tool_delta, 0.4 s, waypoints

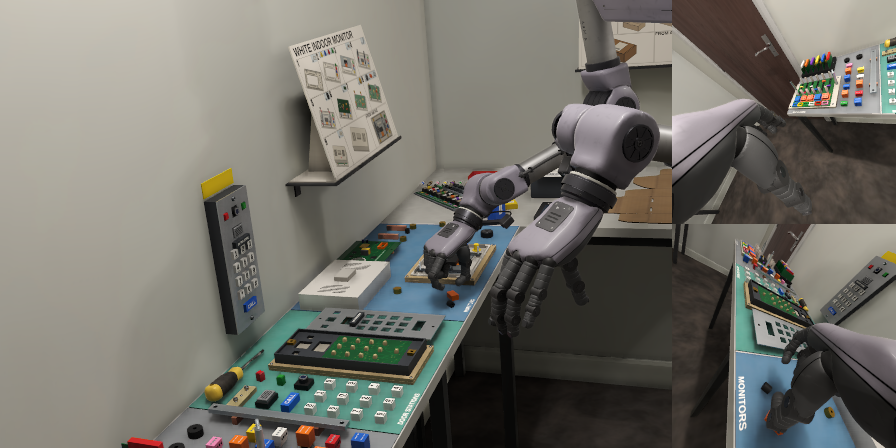R 159 664 1568, -14 99 -7, -82 -15 -55, 27, tips 15 15 110, 23 71 110, 5 44 74, -11 40 66, -27 37 59. L 204 423 908, 0 100 0, 93 0 36, 96, tips 15 12 123, 26 -105 124, 5 -106 125, -16 -106 122, -40 -102 103. Base. Camera 706, -3 30 95, 99 11 0

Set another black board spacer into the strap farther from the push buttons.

R500497508508506520488t500510499i500494500m500500500r500500500l500500500 L500500500 B500500500
